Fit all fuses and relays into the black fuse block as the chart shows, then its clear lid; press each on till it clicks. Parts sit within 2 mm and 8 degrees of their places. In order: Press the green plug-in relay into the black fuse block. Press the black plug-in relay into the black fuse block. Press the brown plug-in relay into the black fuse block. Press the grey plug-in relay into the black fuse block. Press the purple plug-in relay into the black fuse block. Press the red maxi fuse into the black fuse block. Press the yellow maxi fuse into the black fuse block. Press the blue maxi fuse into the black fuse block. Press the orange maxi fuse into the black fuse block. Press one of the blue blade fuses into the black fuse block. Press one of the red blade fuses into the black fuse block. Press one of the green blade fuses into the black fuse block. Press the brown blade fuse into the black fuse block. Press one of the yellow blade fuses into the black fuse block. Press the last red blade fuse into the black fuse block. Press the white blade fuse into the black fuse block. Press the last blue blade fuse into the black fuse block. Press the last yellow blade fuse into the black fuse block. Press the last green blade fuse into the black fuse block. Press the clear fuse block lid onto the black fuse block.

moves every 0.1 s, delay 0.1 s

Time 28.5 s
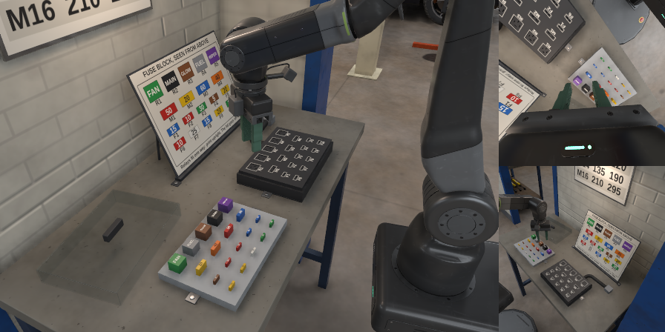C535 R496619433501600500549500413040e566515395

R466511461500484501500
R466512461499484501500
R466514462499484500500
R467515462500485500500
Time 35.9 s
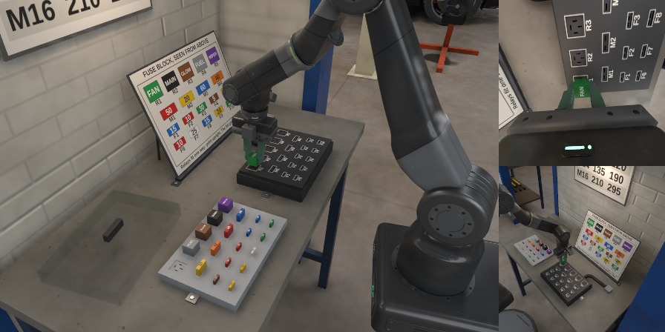C535 R502652473500600500590500456027e545529422

R499502499
R500503499
R501507499
R501511499
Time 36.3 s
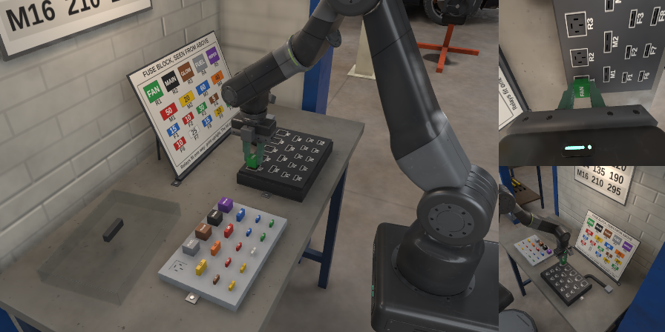C535 R501654473500600500590500456027e544530423

R501514498
R501517498
R501517498
R501512498
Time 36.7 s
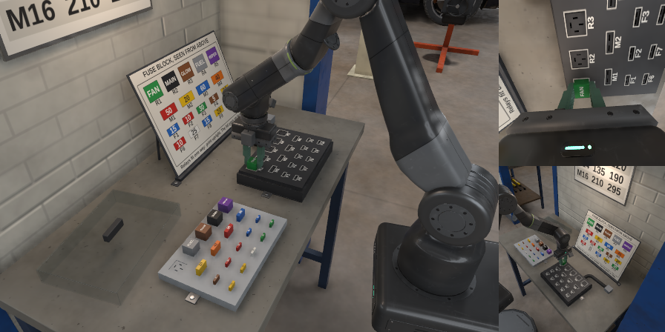C535 R501657473500600501590501456027e543531424

R501506498
R501499498
R501498498
hold
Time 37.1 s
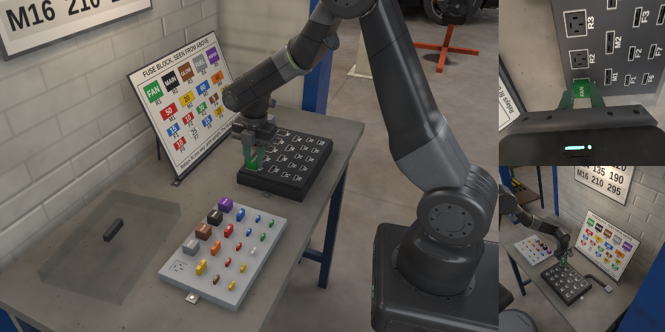C535 R501657473500600500590500456027e543531424

hold
R501498498500500500513
hold
hold
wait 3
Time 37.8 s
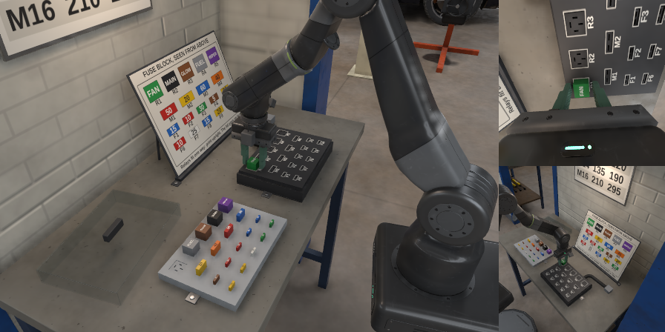C535 R501656472500600500590500456040e543531423

R500494499
R500485498
R495484488
R488492472
